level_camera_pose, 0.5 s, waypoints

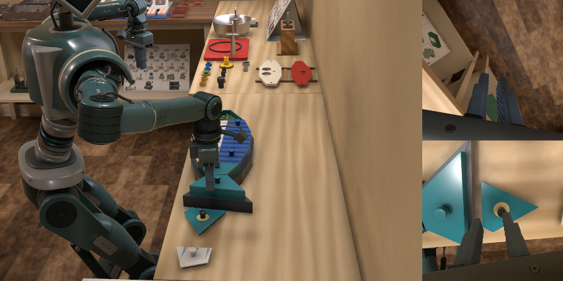R -35 741 1230, 0 100 0, 4 0 -100, 27. L -276 665 1929, 0 100 1, -69 0 73, 12. Base. Camera 847, -2 45 89, 100 4 0
R491685558500600500504500400027 L431666732500600501431500573012 B500500500

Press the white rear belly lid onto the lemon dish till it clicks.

R483693524500600500572500431027
